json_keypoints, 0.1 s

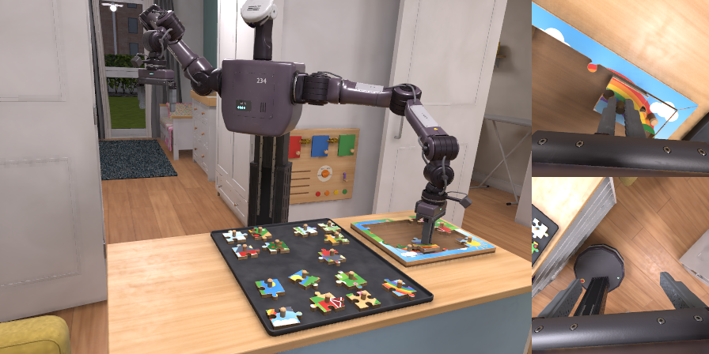R 367 -247 384, 0 0 -100, 0 -100 0, 110. L 280 652 51, 0 0 -100, 92 -38 0, 11. Base. Camera 1488 563 547, -90 -33 -28, -36 93 5
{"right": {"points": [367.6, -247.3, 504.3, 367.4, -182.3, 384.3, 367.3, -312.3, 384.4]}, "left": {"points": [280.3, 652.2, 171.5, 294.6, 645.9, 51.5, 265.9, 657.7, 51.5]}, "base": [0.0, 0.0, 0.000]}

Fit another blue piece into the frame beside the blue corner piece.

{"right": {"points": [367.6, -247.4, 504.4, 367.2, -182.4, 384.4, 367.1, -312.4, 384.4]}, "left": {"points": [280.2, 653.0, 166.3, 289.5, 648.8, 46.3, 271.0, 656.4, 46.3]}}
